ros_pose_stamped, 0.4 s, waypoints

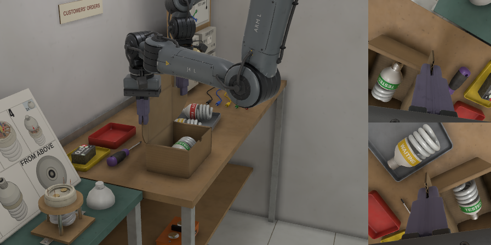R 468 -155 186, 1 0 -100, -98 19 -1, 2. L 441 123 186, 0 0 -100, 93 38 0, 2. Base. Camera -236 1160 661, 44 -82 -37, -88 -47 0
right_pose: {position: {x: 0.4677, y: -0.1553, z: 0.1858}, orientation: {x: -0.635, y: 0.772, z: -0.001, w: 0.002}}
right_gripper: {position: 0.0018}
left_pose: {position: {x: 0.4414, y: 0.1226, z: 0.1865}, orientation: {x: 0.558, y: 0.830, z: 0.001, w: 0.002}}
left_gripper: {position: 0.0018}
base: {forward: 0.0000, left: 0.0000, turn_left: 0.000}

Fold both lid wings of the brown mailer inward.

right_pose: {position: {x: 0.4474, y: -0.1453, z: 0.1868}, orientation: {x: -0.461, y: 0.887, z: -0.001, w: -0.003}}
right_gripper: {position: 0.0002}
left_pose: {position: {x: 0.4231, y: 0.1094, z: 0.1864}, orientation: {x: 0.377, y: 0.926, z: -0.002, w: -0.001}}
left_gripper: {position: 0.0005}
base: {forward: 0.0000, left: 0.0001, turn_left: 0.000}
